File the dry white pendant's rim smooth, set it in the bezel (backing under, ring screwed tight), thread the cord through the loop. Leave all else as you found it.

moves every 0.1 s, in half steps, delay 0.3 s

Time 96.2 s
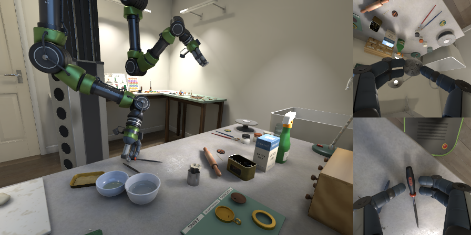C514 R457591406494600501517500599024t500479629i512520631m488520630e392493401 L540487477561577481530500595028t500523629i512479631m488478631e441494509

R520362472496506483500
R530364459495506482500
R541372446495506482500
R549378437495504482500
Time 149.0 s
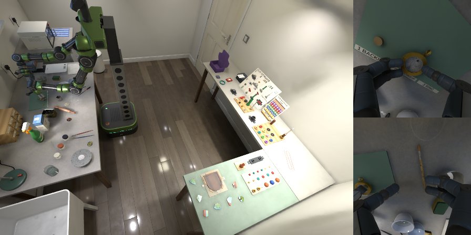C553 R169813557501600500460501591048t500467630i512532631m488532631e243751603 L201831519501600500413501549033t500526631i512476631m488476631e302779519

L504508498500588500500
L506508499500620500500
L504506501500632500500t500501501
L503506500501636498500
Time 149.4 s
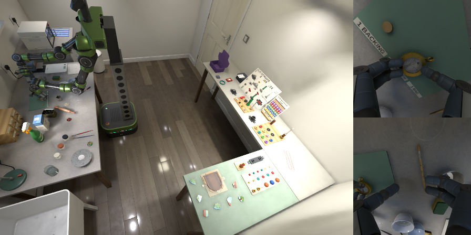C553 R169813557501600500460501591048t500467630i512532631m488532631e243751603 L200832520500600500403500523031t500524629i512476631m488476631e304780521

L503506500501638498500
L503506500501638498500
L503506502501638498500t500501502
L503506502501638498500
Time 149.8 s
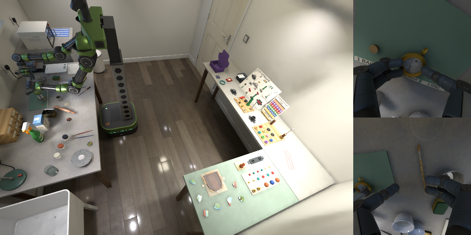C553 R169813557501600500460501591048t500467630i512532631m488532631e243751603 L200832520499600499437501578032t500525628i512476631m488476631e297776517

L506502502502622497500
L507496500502584497500t500502503
L509492502502528497500
L507494500501464498500
